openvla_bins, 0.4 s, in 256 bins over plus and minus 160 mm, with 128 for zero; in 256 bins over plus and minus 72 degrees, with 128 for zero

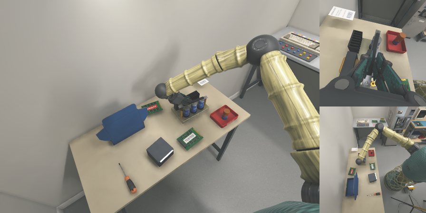R 174 -37 1066, 69 21 69, 41 68 -61, 13. Base. Camera 970, -9 -63 -77

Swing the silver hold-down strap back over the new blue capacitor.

134 136 121 128 123 121 0 128 128 128
